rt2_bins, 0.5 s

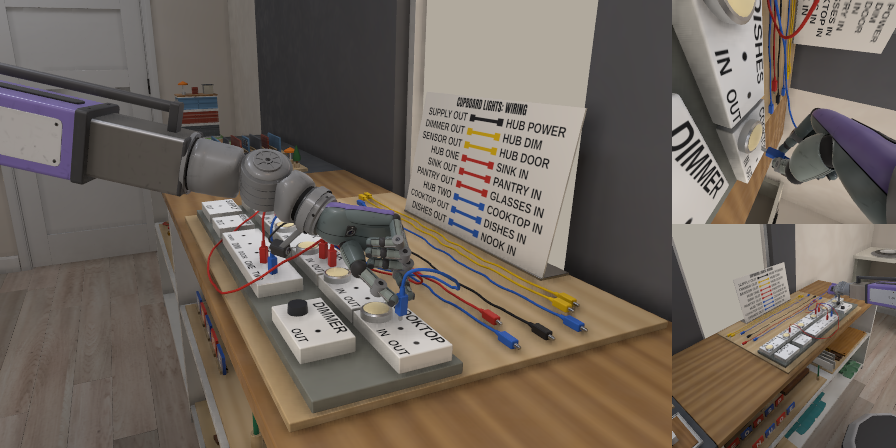R 601 -499 936, -14 -83 -53, 99 -17 1, 0, tips 15 40 123, 16 63 122, 7 33 72, -8 29 65, -17 31 57. Base. Camera 224 -963 1212, 51 81 -30, 84 -54 -1

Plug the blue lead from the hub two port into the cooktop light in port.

0 128 127 122 128 128 128 254 128 128 128 128 127 128 128 127 127 128 128 128 128 128 128 128 128 128
